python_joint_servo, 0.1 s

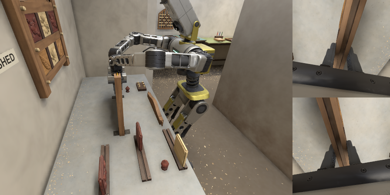R joints 96 18 -103 79 98 -80 -31, 499 -64 214, 0 0 -100, -100 0 0, 26. L joints 101 19 -111 81 104 -75 -32, 498 76 214, 0 -1 -100, 100 0 0, 26. Torso joints 387. Base. Camera 508 930 695, -19 -83 -53, -98 21 3
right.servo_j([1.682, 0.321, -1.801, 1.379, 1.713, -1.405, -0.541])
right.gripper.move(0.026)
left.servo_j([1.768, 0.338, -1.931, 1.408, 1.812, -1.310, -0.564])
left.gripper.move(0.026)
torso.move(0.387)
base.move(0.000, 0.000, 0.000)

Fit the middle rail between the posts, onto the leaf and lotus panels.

right.servo_j([1.670, 0.314, -1.804, 1.366, 1.710, -1.395, -0.542])
right.gripper.move(0.016)
left.servo_j([1.757, 0.334, -1.937, 1.400, 1.805, -1.305, -0.569])
left.gripper.move(0.000)
